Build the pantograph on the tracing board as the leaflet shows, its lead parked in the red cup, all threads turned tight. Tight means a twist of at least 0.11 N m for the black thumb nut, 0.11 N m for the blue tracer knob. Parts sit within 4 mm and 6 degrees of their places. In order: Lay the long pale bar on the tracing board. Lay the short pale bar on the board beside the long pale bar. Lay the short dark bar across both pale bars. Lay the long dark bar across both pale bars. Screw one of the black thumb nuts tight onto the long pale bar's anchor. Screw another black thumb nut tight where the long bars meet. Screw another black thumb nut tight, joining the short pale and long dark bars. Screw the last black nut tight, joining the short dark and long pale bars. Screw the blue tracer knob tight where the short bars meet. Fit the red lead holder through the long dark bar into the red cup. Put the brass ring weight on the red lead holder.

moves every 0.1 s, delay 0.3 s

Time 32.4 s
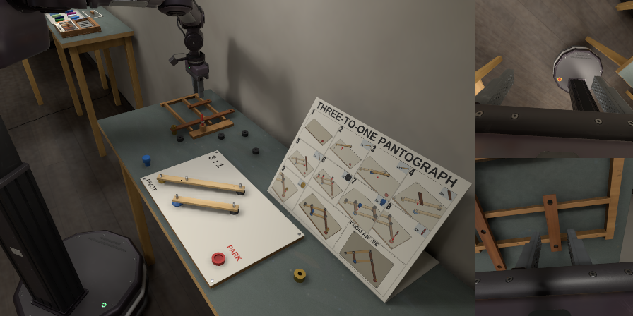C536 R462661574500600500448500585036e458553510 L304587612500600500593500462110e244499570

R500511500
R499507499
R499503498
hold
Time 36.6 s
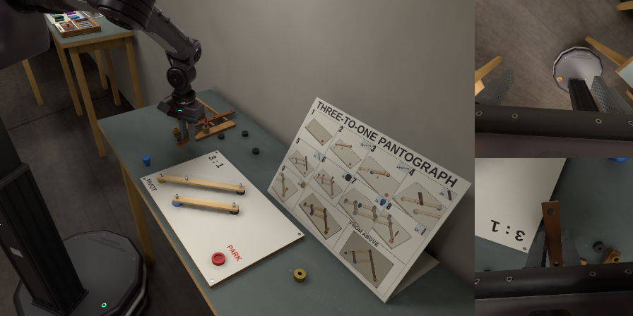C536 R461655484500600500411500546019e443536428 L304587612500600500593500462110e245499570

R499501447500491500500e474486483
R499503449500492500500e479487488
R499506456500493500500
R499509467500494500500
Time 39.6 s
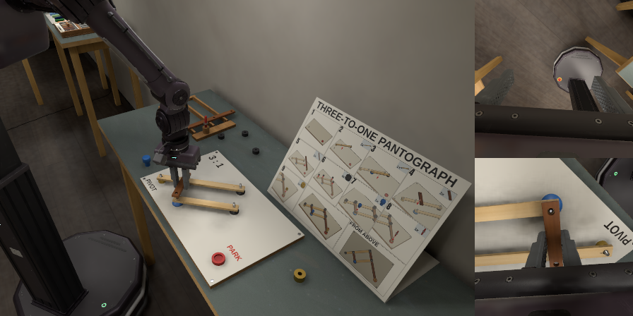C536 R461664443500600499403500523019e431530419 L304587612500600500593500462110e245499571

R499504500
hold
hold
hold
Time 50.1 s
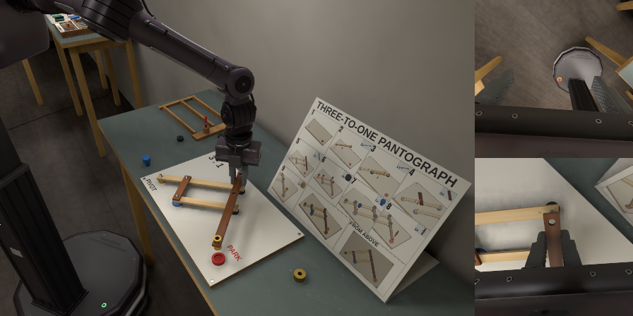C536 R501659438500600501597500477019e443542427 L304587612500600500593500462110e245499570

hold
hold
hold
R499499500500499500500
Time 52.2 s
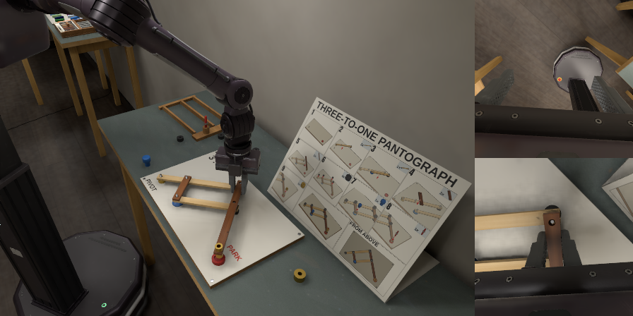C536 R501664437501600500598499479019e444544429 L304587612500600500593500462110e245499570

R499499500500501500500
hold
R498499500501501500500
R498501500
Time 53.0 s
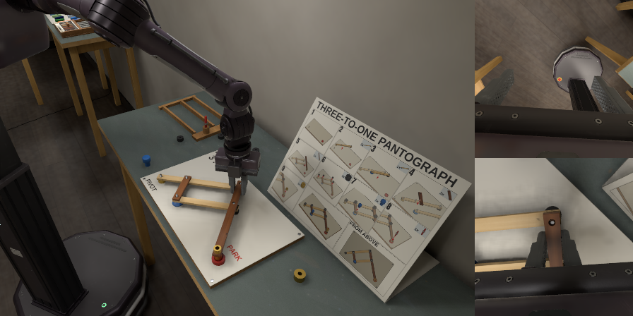C536 R501665438501600501597500477019e444545429 L304587612500600500593500462110e245499570

R499501499
R499502499
R499502499
R499501500
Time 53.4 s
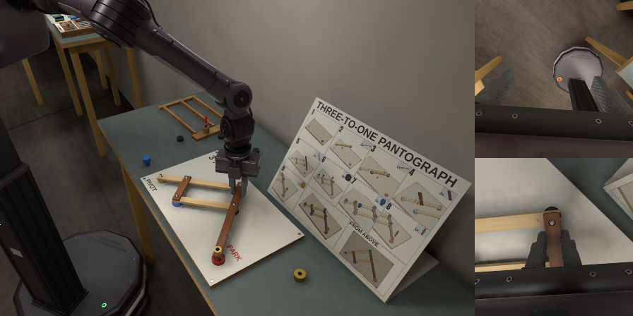C536 R501666437501600501597500477019e445545429 L304587612500600500593500462110e245499571

hold
hold
R498500500501500500517
hold
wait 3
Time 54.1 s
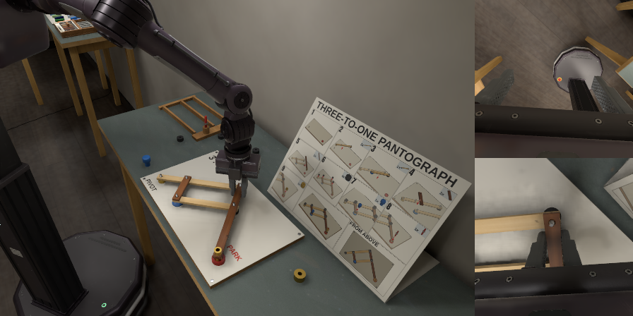C536 R501667437501600500597500477019e445545430 L304587612500600500593500462110e245499571

hold
R499499499
hold
hold
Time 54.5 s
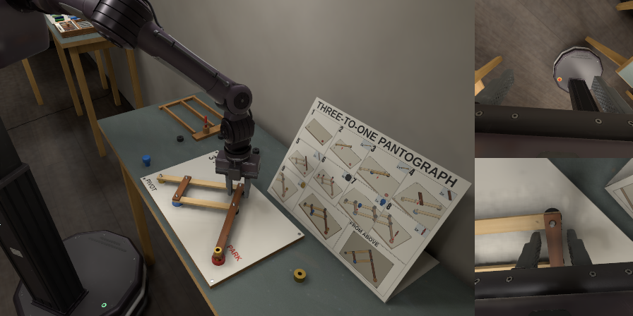C536 R500667438500600501597500477036e445546430 L304587612500600500593500462110e245499571

hold
hold
hold
R498499500
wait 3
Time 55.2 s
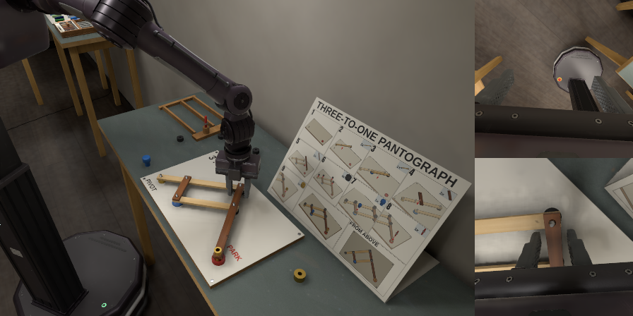C536 R500667438500600501597500477036e445546430 L304587612500600500593500462110e245499571

R499489500
R499479502500499500504
R500474513500496500500
R501474526500492500500
R502481540500488500500
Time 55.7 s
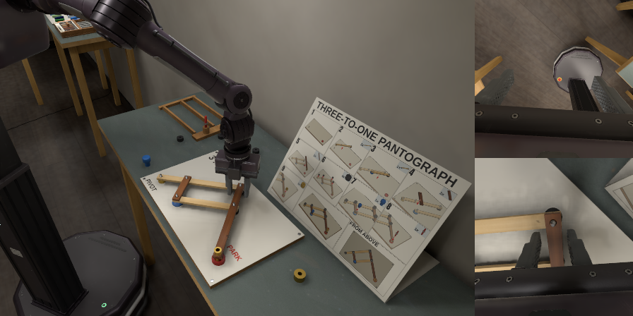C536 R501664438501600501597500477036e444543428 L304587612500600500593500462110e245499571

R502490549500486500500e512501512
R503495553500485500500e515503518
R503497553500484500500e517504522
R502499553500484500500
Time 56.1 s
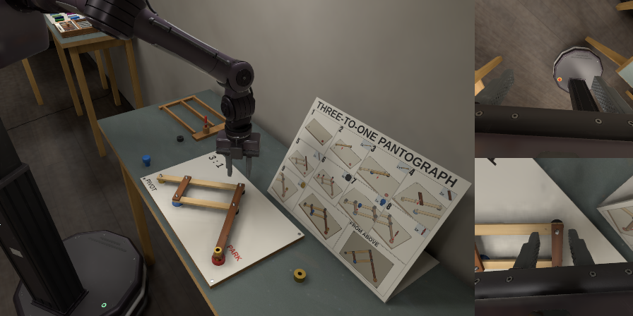C536 R501655451500600501600500491040e446541430 L304587612500600500593500462110e245499571

R503499552500484500500
R502499552499484500500
R502498553500485500500
R502498553500485500500
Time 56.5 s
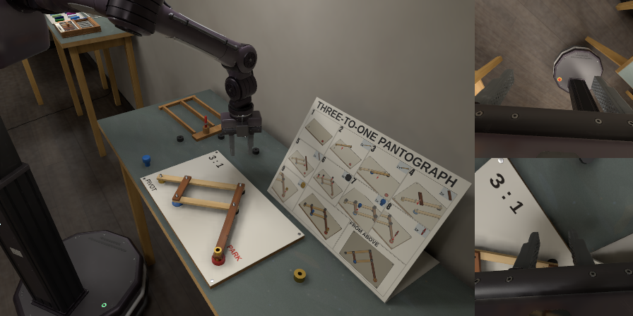C536 R503654478500600501598500518040e454542441 L304587612500600500593500462110e245499570

R503499552500484499500
R503500552500484499500
R502502550500485500500
R502506542500487500500
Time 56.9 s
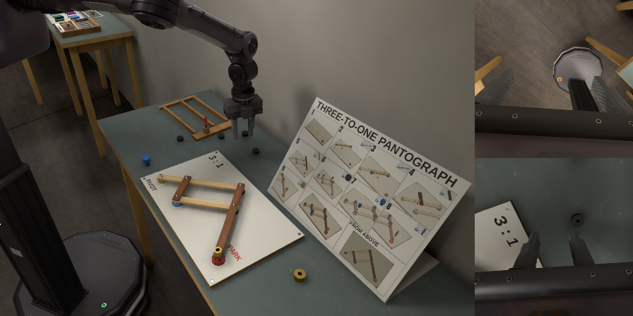C536 R505654498500600500592500538040e461544457 L304587612500600500593500462110e245499570

R501509532500490500500e505505538
R500510518500495499500
R500509508501498499500
R499508500
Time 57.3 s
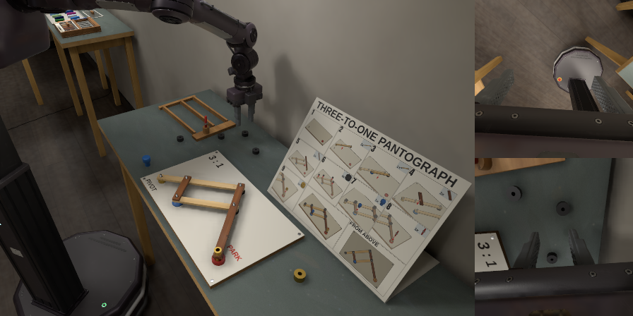C536 R506657519500600500582501557040e464546474 L304587613500600500593500462110e245499570

R498504499
hold
R499499500
hold
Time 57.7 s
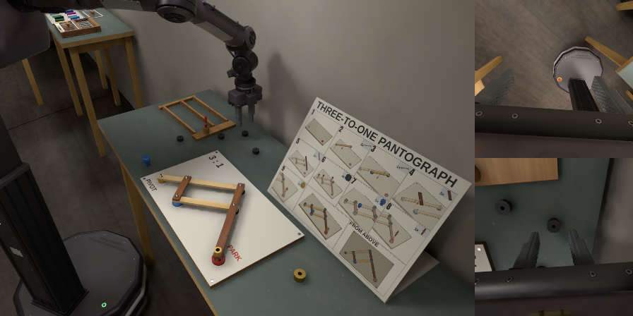C536 R506661522500600500580500560040e465547477 L304587612500600500593500462110e244499570

hold
R499505499
R499511499
R499517500
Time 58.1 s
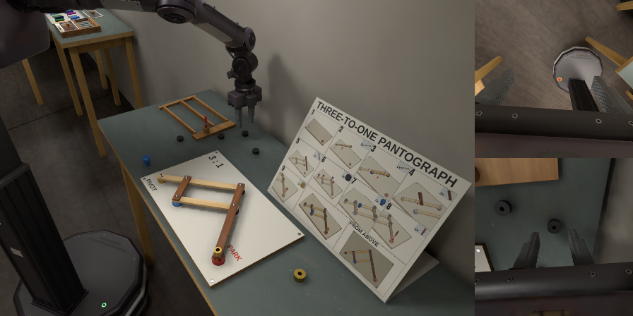C536 R507661523500600500580500560040e465547477 L304587612500600500593500462110e245499570

R499520501
R498516499
R498510499500500500500
R499506500
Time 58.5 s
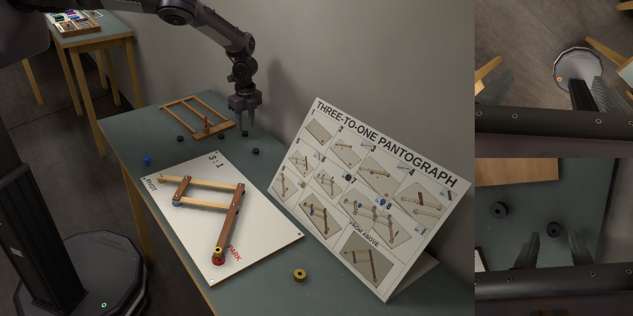C536 R507668523500600500580500560040e464551482 L304587612500600500593500462110e245499570

R499503499
hold
hold
R499498500500500500460
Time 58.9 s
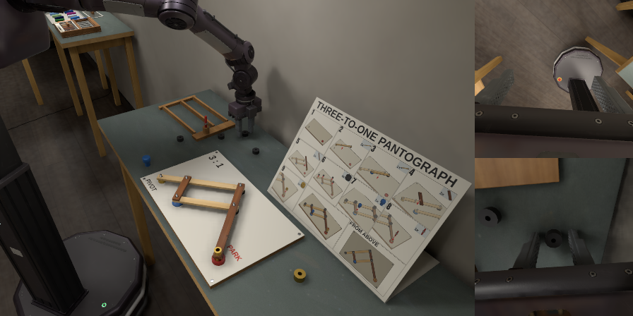C536 R507672523500600500580500560040e464553484 L304587612500600500593500462110e244499570

hold
hold
hold
hold
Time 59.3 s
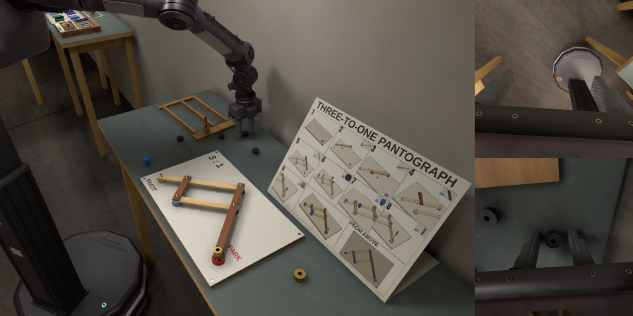C536 R507672523500600500580500560035e464553484 L304587612500600500593500462110e245499570

hold
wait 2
R498489498500499500500
R495479496500496500500
R488475488500487500500
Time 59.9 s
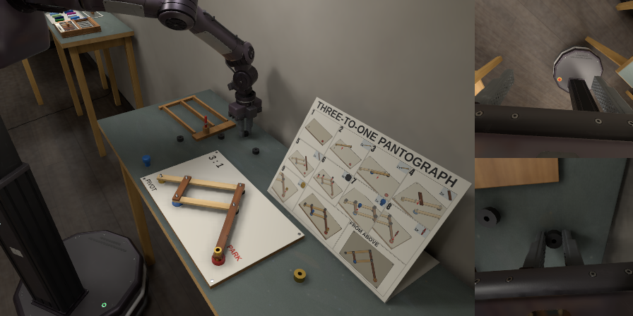C536 R507672523500600500580500560023e464553484 L304587612500600500593500462110e245499570

R480476479500476500500
R473481472500468500500
R469487469500464500500
R468492468500462500500
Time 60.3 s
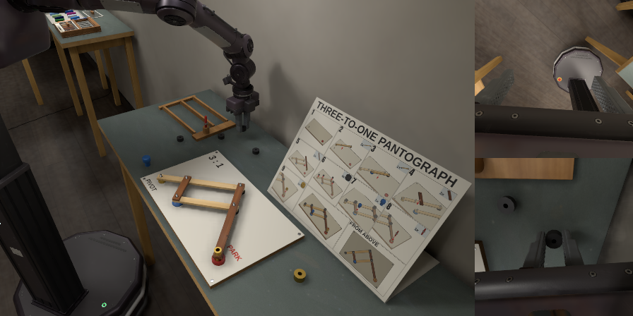C536 R502663518500600500567500575023e464547472 L304587612500600500593500462110e244499570

R469494469500461500500
R469495468500461500500
R468495468500462500500e482498465
R468495468500462500500e481499466
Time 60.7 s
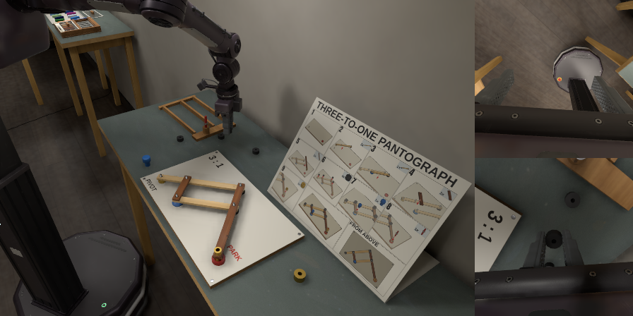C536 R489659504500600500516500599023e460543453 L304587612500600500593500462110e245499570

R469496468500461501500e480496468
R469496467500461501500e480493472
R469496468500462500500e478489473
R469495469500462500500e478486476
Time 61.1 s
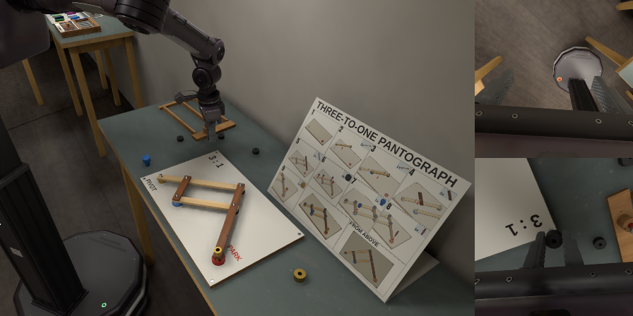C536 R476657490500600500459500591023e451542437 L304587612500600500593500462110e245499570

R468495468500461500500e478484479
R469495468500461500500e477483481
R469496468500462500500e478480484
R469498468500462500500e480479488
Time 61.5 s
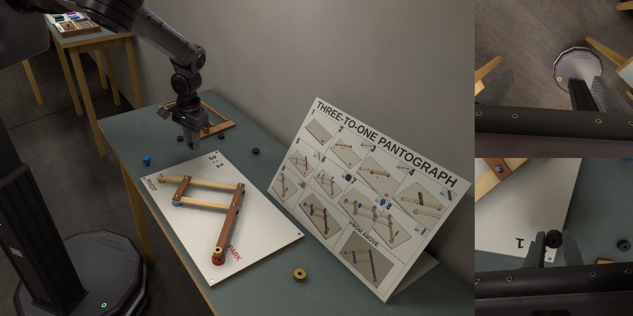C536 R462655477500600500415500553023e441536425 L304587612500600500593500462110e245499570

R470501469500462500500e483479492
R474505474500467500500e488484495
R480507480500475500500
R488510487500485501500
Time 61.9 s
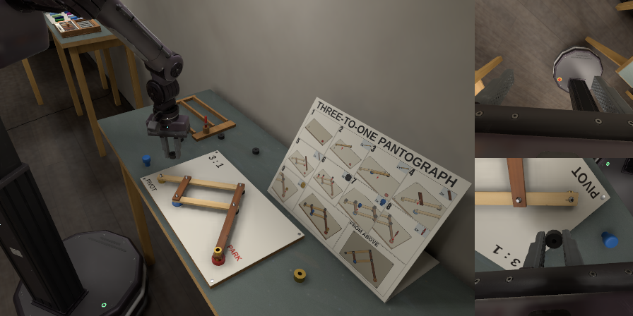C536 R448655461500600500400500492023e431526420 L304588612500600500593500462110e245499570

R495511494500493501500e511500507
R498509498500498500500e513499509
R499505499e510500508
R499502499
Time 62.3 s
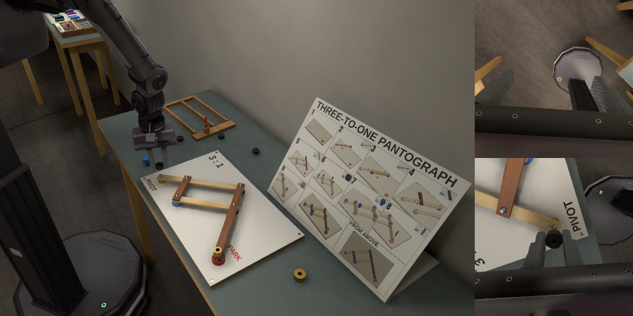C536 R444659457500600500404500473023e432524421 L304587612500600500593500462110e245499571

hold
hold
hold
hold
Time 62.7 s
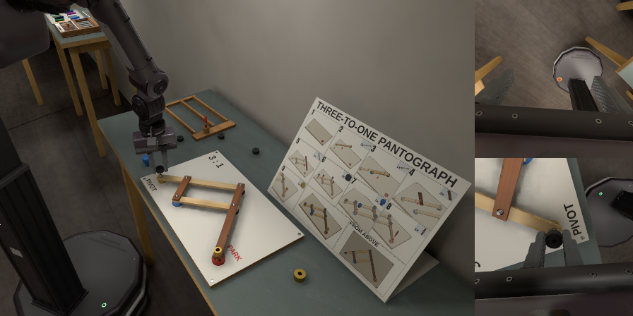C536 R443661457500600500404500473023e435524423 L304587612500600500593500462110e245499570

hold
R500500499
R500502499
R500503499e508501507
R500504499e511498509
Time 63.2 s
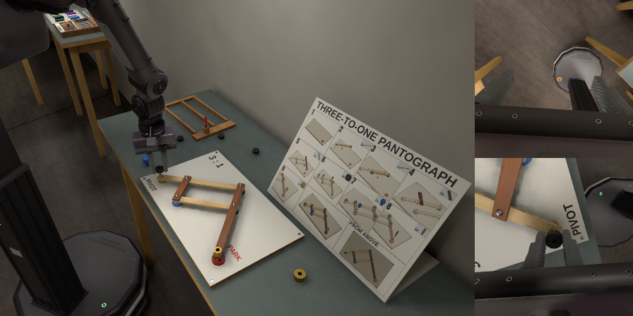C536 R443660457500600500404500473023e435524423 L304587612500600500593500462110e245499570

R499505500e510500508
R498505500e509502508
R499504499e508500507
R500502499
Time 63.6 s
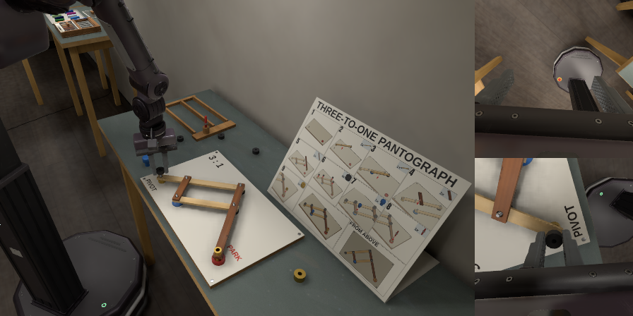C536 R444662457500600500404500473023e438524426 L304587612500600500593500462110e245499570

R499499499
hold
hold
hold
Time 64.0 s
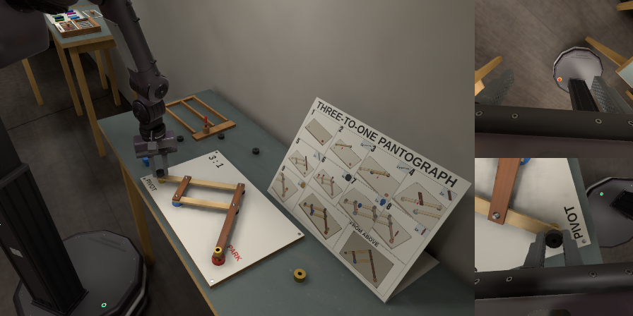C536 R443663457500600500404500473022e440524427 L304587612500600500593500462110e245499571

hold
hold
R500500499500522500500e494502493
R500500499500545500500
R500500499500553500500e489506488
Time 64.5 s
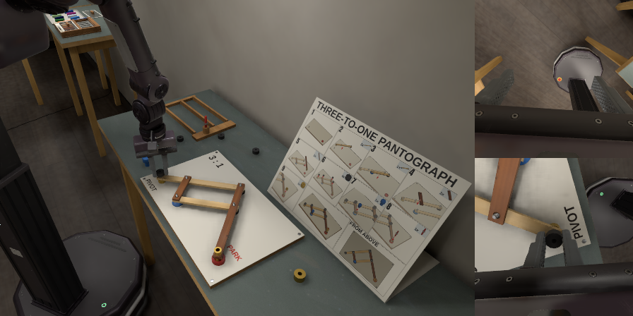C536 R443663457500600500403500477022e440524427 L304587612500600500593500462110e245499570

R500500499500554500500
R500500499500554500500e486510487
R500500498500554500500
R501500498500553499500e484512487
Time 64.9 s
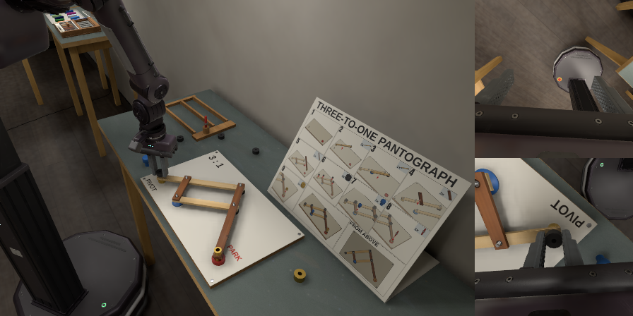C536 R443663457500600500411500545022e436527423 L304587612500600500593500462110e245499570

R501500498500553499500
R501500498500554500500
R501500498500554500500e493506495
R500500498500554499500e497502498
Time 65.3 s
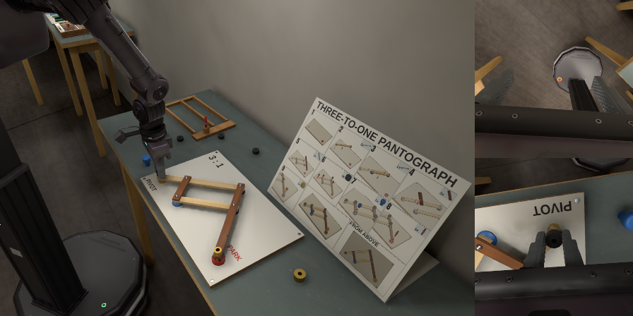C536 R443664457500600500470500596022e429531417 L304587612500600500593500462110e245499570

R500500498500554500500e500500500
R500500498500554500500e503499502
R500500498499554500500e502499501
R500500497500554500500e498502499
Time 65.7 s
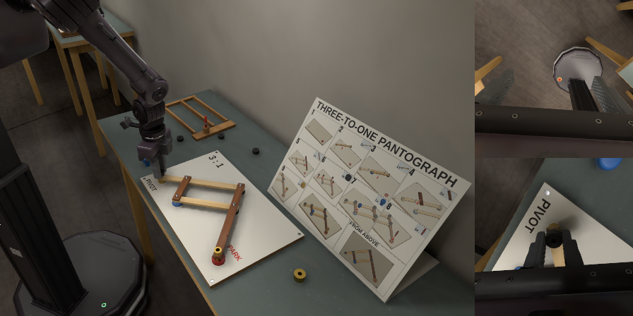C536 R443664457499600500550500587022e427533416 L304587613500600500593500462110e245499570

R500500497500553500500e501501501
R500500497499553500500e502501501
R500500497499554500500e500502500
R500500497500554500500e504499503
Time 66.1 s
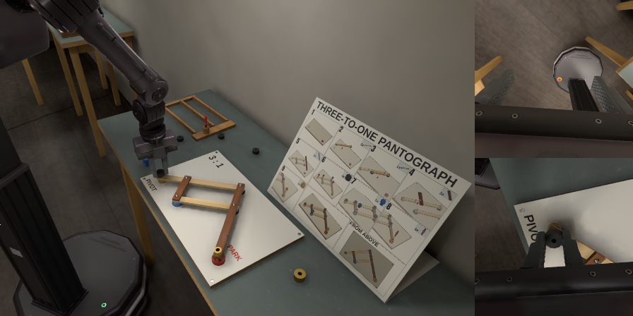C536 R443664457500600501599500514022e427533416 L304587613500600500593500462110e245499570

R499500497500553500500e504500503
R499500498499553501500e501500500
R499500498500554501500e500503500
R499500498500554500500e500502500
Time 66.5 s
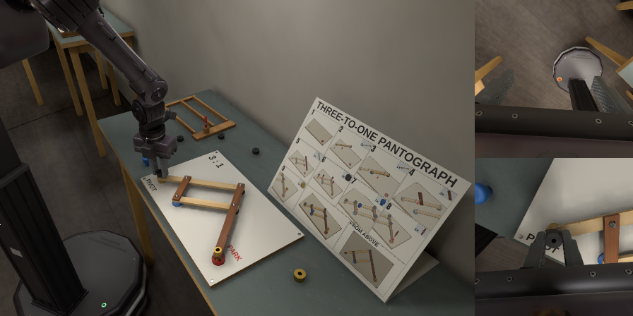C536 R443664457501600501584500446022e427532416 L304587613500600500593500462110e245499570

R499500498500554500500e503500502
R499500498500553500500
R499500498500550500510
R499500498500531500509
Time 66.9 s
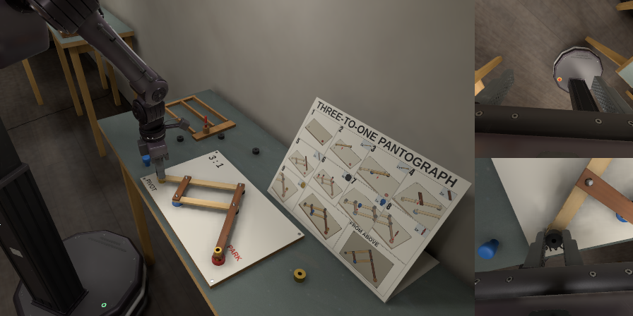C536 R443664457500600500518500402022e427533415 L304587612500600500593500462110e245499570

R499500498500511500500
hold
hold
hold
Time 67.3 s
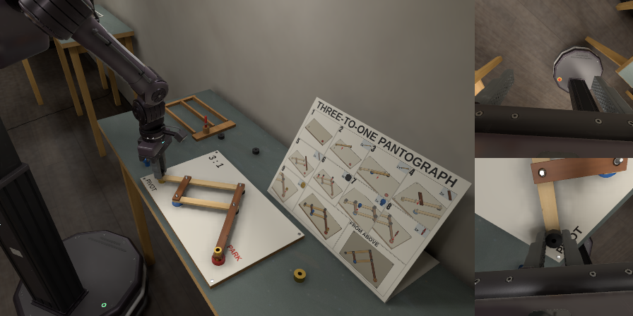C536 R443664457500600500470500405028e424535414 L304587612500600500593500462110e245499570

R499500500500496500500
R499500500500477500500
R499499500500457500500e514490509
R500499500501449500500 L499500499
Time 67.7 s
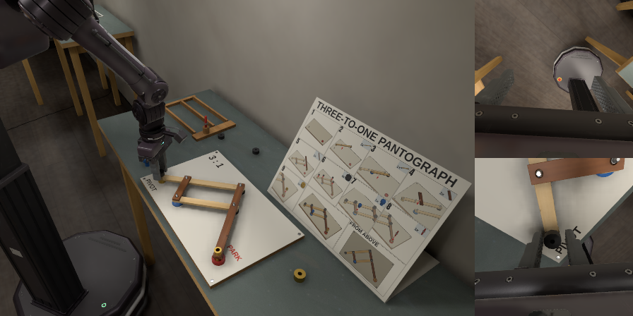C536 R443664456500600500472500404031e424535414 L304587612500600500593500462110e245499570

R500499500501447500500
R499499499500447500500e516488512
R499499500500447500500
R499500499500447499500e514491512
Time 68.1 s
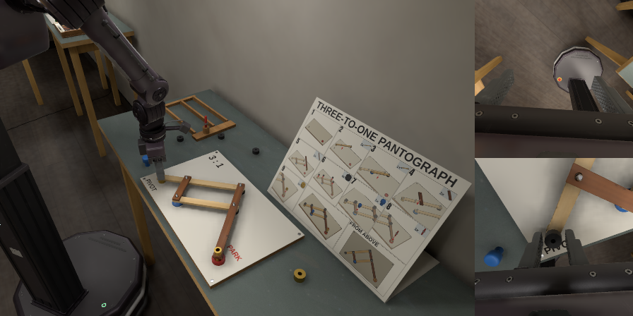C536 R444664457500600500551500414031e431530419 L304588612500600500593500462110e245499570

R499500499500447499500
R499499499500447500500e511493511
R499499499500447500500
R500499500500447500500
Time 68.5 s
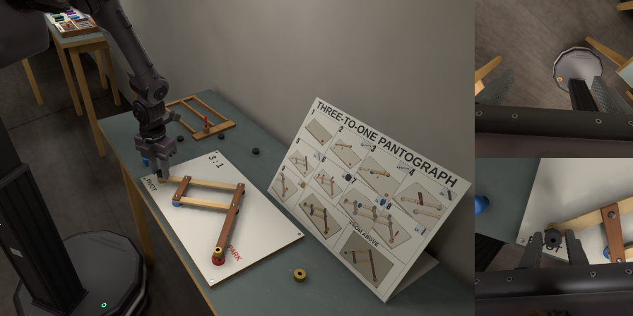C536 R444664457500600500595500468031e437526424 L304588612500600500593500462110e245499571

R499499499500447500500e510496512
R499499499500447499500
R499499499500447499500e507498509
R499499500500447500500
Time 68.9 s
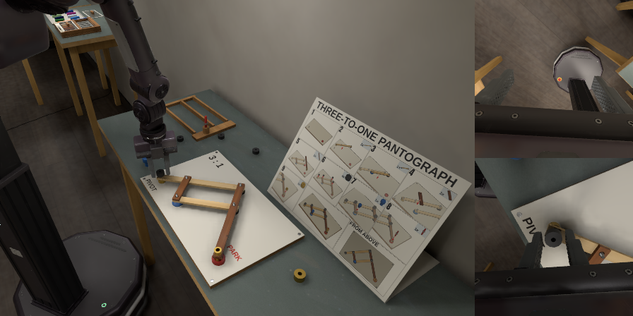C536 R444664457500600500584500555031e442523429 L304588612500600500593500462110e245499570

R499500499500447500500
R499500499500447500500e506498508
R499499499500447500500
R499499500501447500500
